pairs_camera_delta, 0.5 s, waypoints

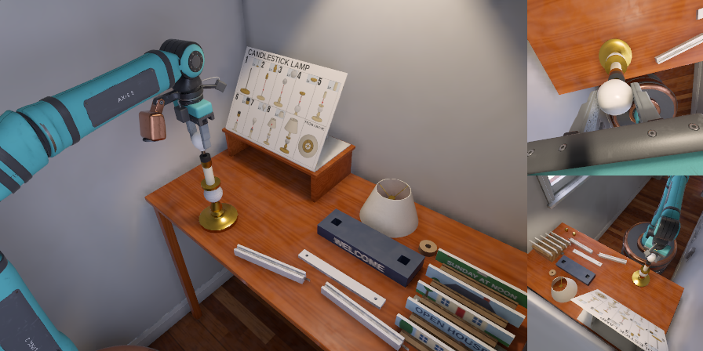R -170 -95 993, 9 79 61, 69 39 -61, 46. Base. Camera 816, -8 -79 -61

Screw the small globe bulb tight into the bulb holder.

position x=+3 y=+6 z=+4 rotation rx=+0.0 ry=+0.1 rz=+0.0 grip=-10 | base forward=+0 left=+0 turn_left=+0.0
